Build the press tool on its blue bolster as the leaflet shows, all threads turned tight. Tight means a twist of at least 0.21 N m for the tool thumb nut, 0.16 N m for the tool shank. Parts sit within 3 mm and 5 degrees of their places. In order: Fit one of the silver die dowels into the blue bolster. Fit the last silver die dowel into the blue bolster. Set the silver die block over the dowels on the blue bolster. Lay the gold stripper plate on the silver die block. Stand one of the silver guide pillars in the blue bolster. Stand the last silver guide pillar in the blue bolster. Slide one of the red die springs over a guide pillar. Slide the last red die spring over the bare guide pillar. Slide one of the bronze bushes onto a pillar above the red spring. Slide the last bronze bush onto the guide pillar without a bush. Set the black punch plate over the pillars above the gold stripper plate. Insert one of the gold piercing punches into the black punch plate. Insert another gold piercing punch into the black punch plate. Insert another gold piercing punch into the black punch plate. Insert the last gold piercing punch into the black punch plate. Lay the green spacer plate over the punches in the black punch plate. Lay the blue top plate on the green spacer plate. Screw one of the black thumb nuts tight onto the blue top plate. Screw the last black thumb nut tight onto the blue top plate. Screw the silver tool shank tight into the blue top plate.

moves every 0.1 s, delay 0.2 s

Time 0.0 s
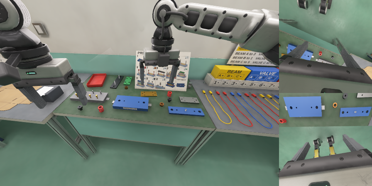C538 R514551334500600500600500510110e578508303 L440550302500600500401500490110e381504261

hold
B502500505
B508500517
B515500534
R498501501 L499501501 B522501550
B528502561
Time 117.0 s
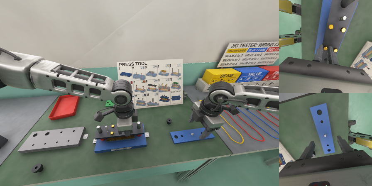C538 R562601311500600500513500401074e619530269 L483596306500600500488500599020e416516295

L500495500
L499486501500501500500
L493481511500507502500
L484484527500517505500
L476492541501526508500
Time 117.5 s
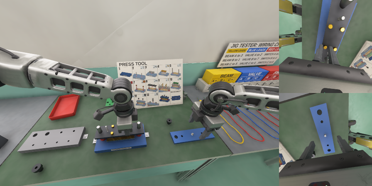C538 R562601311500600500513500401074e619530269 L483592306500600500490500600020e415514294

L471499550501532509500e502501501
L468503555502534509500e503504502
L468504558504535509500e502506502
L468505558506536509500e500506501
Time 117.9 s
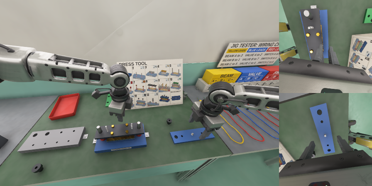C538 R562601311500600500513500401074e619530269 L471590328488599504535500594020e416514294

L469504559507536508500e500505501
L470503559508536507500
L470504559509536506500
L471508558510535505500
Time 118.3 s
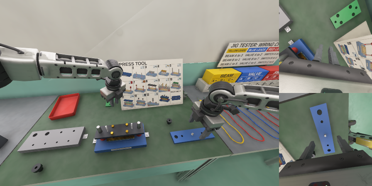C538 R562601311500600500513500401074e619530269 L457591352483596520577500564020e415517295

L474514556510534504500
L479523547508529503500e500523501
L486532532506519502500
L493531517504511501500
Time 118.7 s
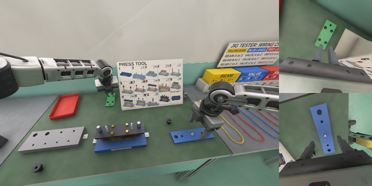C538 R562601311500600500513500401074e619531269 L447596373490593537597500525020e414526295

L498521507
L500510502
L501504500501500499500
hold
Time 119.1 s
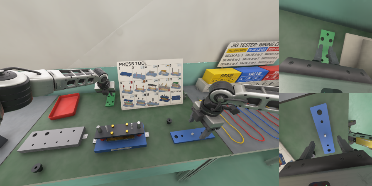C538 R563601311500600500513500401074e619530269 L444606379495591541599501512020e416533296

hold
hold
hold
L500500501500500500540
L500500501500500500540
